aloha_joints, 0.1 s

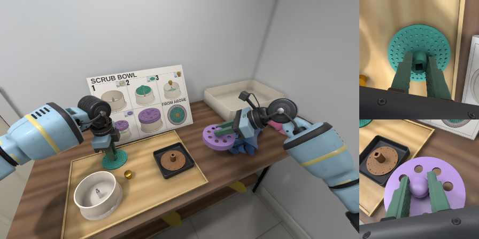R joints 74 35 -29 91 -100 73 -34, 625 -182 929, 36 70 -62, 89 -45 1, 24. L joints 104 30 -76 72 -104 92 132, 616 223 840, -1 0 -100, 100 5 0, 20. Torso joints 386. Base. Camera 208 -6 1303, 80 -6 -60, -7 -100 0
[1.809, 0.530, -1.330, 1.249, -1.815, 1.606, 2.308, 0.18, 1.293, 0.619, -0.502, 1.589, -1.744, 1.270, -0.594, 0.22, 0.386, 0.000, 0.000, 0.000]

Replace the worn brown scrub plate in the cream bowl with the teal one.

[1.827, 0.536, -1.326, 1.263, -1.804, 1.626, 2.277, 0.00, 1.293, 0.619, -0.502, 1.591, -1.744, 1.270, -0.592, 0.01, 0.385, 0.000, 0.000, 0.000]
